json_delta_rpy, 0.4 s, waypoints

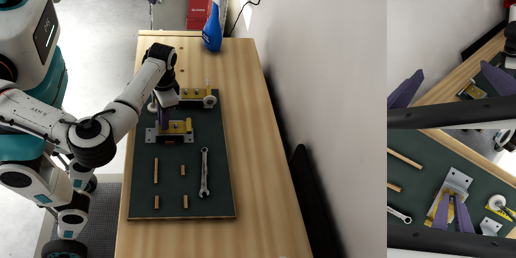R 460 -130 957, 0 0 -100, -33 94 0, 12. L 476 154 1256, 76 -55 -34, -62 -77 -15, 128. Base. Camera 466 -830 1747, 8 65 -76, 100 -6 5

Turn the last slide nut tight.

{"right": {"position": {"x": 0.0, "y": 0.0, "z": -1.0}, "rotation": {"roll": 0.0, "pitch": 0.0, "yaw": -39.3}, "grip": 0.06}, "base": {"forward": 0.1, "left": 0.0, "turn_left": 0.0}}
